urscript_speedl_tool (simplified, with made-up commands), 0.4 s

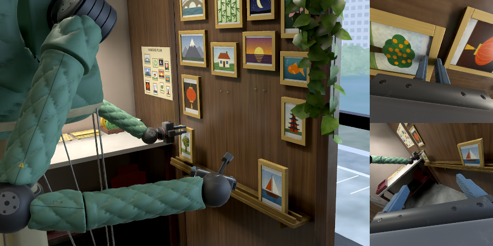R 64 458 1226, 3 16 99, 95 30 -8, 110. L -33 543 2183, 86 0 51, 0 -100 0, 18. Base. Camera 765, -1 23 97, 100 5 0

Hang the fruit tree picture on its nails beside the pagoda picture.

right: speedl(in_tool([0.000, 0.001, -0.001, 0.00, 0.00, 0.00]), a=5)
right: rq_move(0)
left: speedl(in_tool([-0.183, 0.149, 0.000, 0.00, 0.00, 0.00]), a=5)
left: rq_move(255)
set_base([0.000, 0.000, 0.000])
